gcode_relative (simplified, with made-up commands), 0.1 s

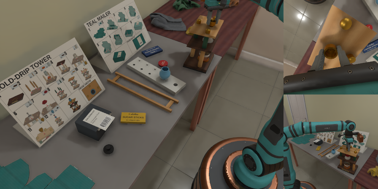R 559 -337 264, 0 0 -100, 64 77 0, 35. Camera 210 736 821, 42 -55 -72, -80 -60 0

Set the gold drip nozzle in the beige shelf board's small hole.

G91 G1 X-0.1 Y0.2 Z-2.9 A0.0 B0.0 C0.0 S24.8
